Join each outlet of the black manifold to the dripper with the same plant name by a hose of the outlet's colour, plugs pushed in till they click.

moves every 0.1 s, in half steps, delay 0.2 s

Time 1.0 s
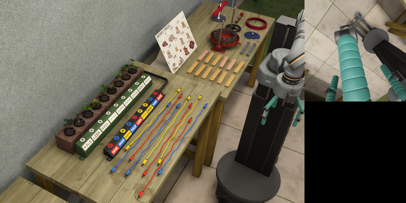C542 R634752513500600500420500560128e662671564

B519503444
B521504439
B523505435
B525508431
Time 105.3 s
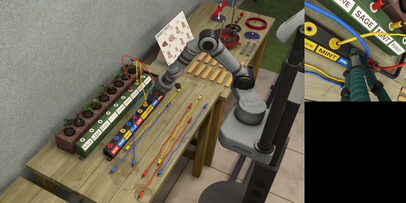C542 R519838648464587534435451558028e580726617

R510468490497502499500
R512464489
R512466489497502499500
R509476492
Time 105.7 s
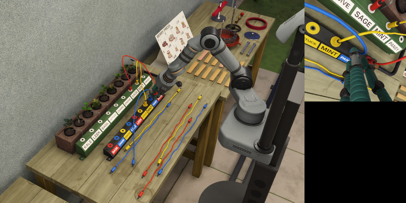C542 R521832646464588533435452559028e583720616

R504486495
R502494499
R500498500
hold
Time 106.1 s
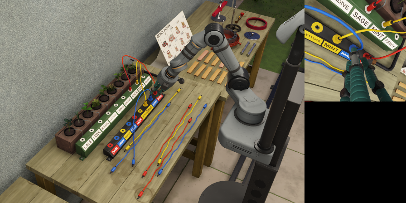C542 R522827644465588532436453560028e585717615

hold
R497508502
R494516506
R490528510499500498500
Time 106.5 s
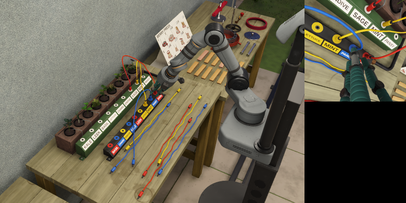C542 R522827644465588532436453560028e585717615

R486534512
R485534511
R487530510
R493520508
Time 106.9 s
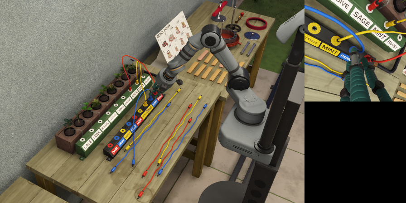C542 R520834646466589532435454561028e580722617

R496512505
hold
hold
hold
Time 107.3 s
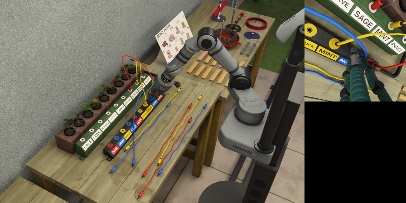C542 R518838648466589532435454560028e578725618

R500500500500500500478
hold
hold
hold
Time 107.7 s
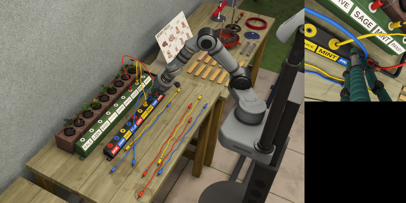C542 R518838648466588532435453560021e578725618

hold
hold
hold
hold
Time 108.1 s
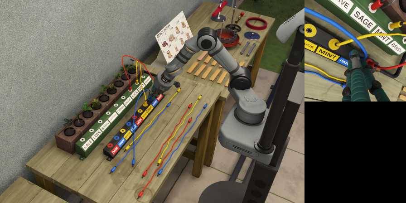C542 R518838648466588532435453560017e578725618

hold
hold
hold
hold
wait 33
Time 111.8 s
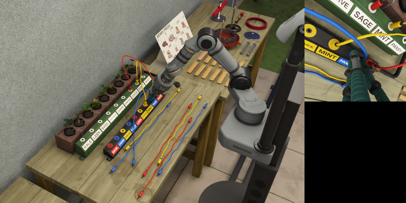C542 R518838648466588532435453560016e578725618

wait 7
R502506499499500498500
R502514499
R503526501497500495500
R504536500496500493500
R504540500
hold
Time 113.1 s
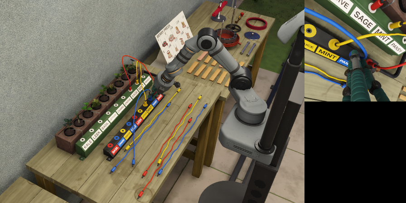C542 R518838648466588532436453560016e577726618

hold
hold
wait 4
R508534498
R510528497496500493500
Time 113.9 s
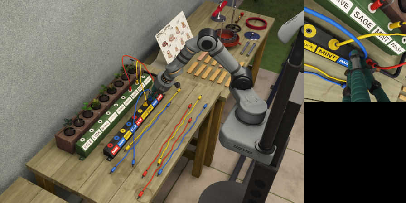C542 R518838648465588532436452560016e578726618

R510530501
R510532506495500491500
R504532507
R500534504
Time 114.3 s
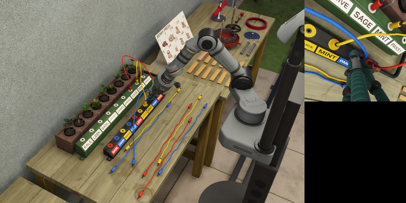C542 R518838648465588532435453560016e578726618

R499534498
R500534496
R504536495
R508536498
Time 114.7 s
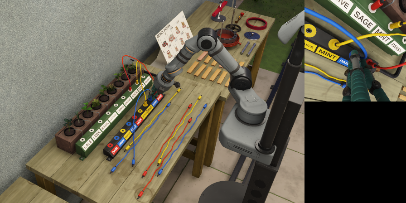C542 R518838648466588532436453560016e577726618

R507536500
hold
hold
hold
hold
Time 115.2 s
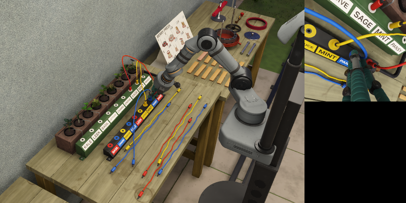C542 R518838648466588532436453560016e577726618

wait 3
R508536498
R511534496
R512536500
R511540507495500491500
R507542508
R500542504494500490500
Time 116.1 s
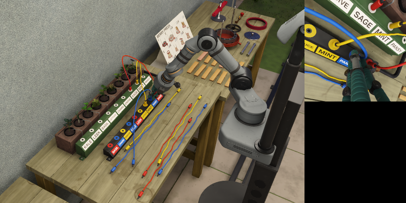C542 R518838648465588532436453560016e578726618

R500542500
R501542495
R504544495
R511546498
